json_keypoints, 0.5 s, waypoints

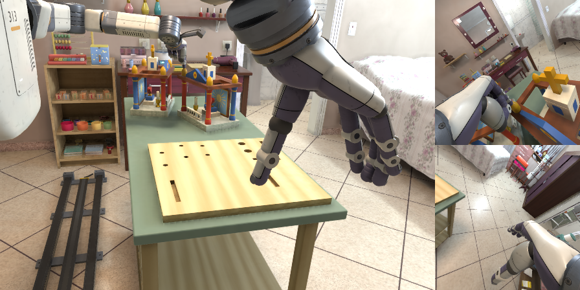R 480 -423 286, 0 1 -100, 100 0 0, 96, tips 15 -12 123, 21 106 124, 4 106 125, -13 107 122, -28 104 102. L 530 640 212, 19 32 -93, -21 -91 -35, 0, tips 21 -44 80, 17 -49 125, 6 -43 74, -10 -40 66, -22 -39 59. Base. Camera 294 -704 439, 26 89 -38, 96 -26 5
{"right": {"points": [480.0, -424.2, 406.3, 422.3, -423.5, 286.1, 538.3, -423.5, 286.5], "thumb": [14.9, -12.0, 123.1], "index": [21.1, 105.6, 124.2], "middle": [3.9, 106.3, 125.3], "ring": [-12.6, 106.7, 121.6], "little": [-28.1, 104.4, 102.2]}, "left": {"points": [506.9, 602.4, 323.8, 528.0, 631.1, 208.8, 532.1, 649.4, 215.8], "thumb": [21.4, -44.4, 80.0], "index": [16.9, -49.4, 124.9], "middle": [6.1, -43.4, 74.1], "ring": [-9.9, -39.8, 65.9], "little": [-22.4, -38.7, 59.4]}, "base": [0.0, 0.0, 0.000]}

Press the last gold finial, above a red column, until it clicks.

{"right": {"points": [478.8, -425.5, 404.1, 421.2, -424.7, 283.9, 537.2, -424.7, 284.3]}, "left": {"points": [504.9, 598.6, 308.3, 523.6, 627.2, 192.9, 527.9, 645.4, 199.8], "thumb": [22.0, -43.9, 80.3], "index": [16.7, -48.1, 124.5], "middle": [6.1, -43.4, 74.0], "ring": [-9.9, -39.8, 65.8], "little": [-22.4, -38.7, 59.3]}, "base": [0.0, 0.1, 0.000]}
